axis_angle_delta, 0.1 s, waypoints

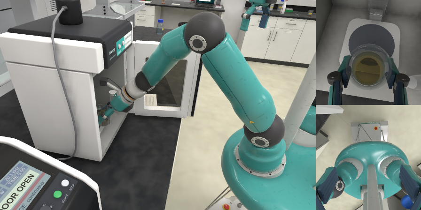R 304 11 1266, 0 0 -100, 0 -100 0, 96. L 498 531 947, 44 56 -70, 79 -62 0, 52. Camera -169 746 1444, 68 -49 -54, -55 -83 5

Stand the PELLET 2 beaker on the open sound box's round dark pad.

right position: -0.1 0.0 0.0
left position: 3.3 3.7 -0.6; rotation: 0.24 -0.38 -0.90 1.3; gripper: 4.3
